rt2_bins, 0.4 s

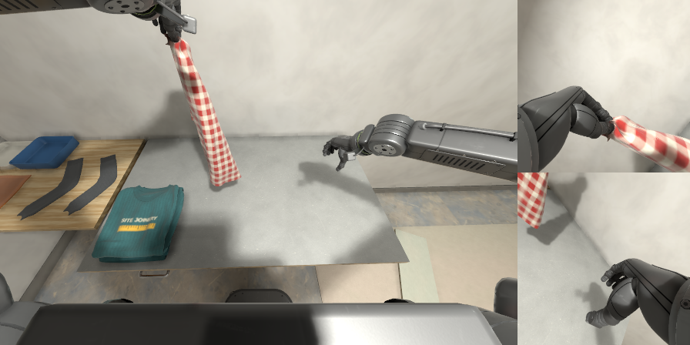R 506 -242 1171, 0 0 -100, 95 31 0, 56, tips 12 5 104, 17 74 105, 3 73 105, -10 73 103, -23 75 92. L 587 173 1483, 51 25 -82, -86 16 -49, 0, tips 13 -30 105, 18 -42 105, 5 -40 106, -11 -38 102, -23 -40 91. Base. Head 0 52. Camera 130 -4 1590, 61 0 -79, 0 -100 0

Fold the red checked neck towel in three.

0 128 128 128 128 128 128 78 128 128 128 128 128 128 128 128 128 128 128 128 128 128 128 128 128 128 128 128 128 255 128 128 128 128 128 128 128 128 128 128 128 128 128 128 128 130 117 130 128 128
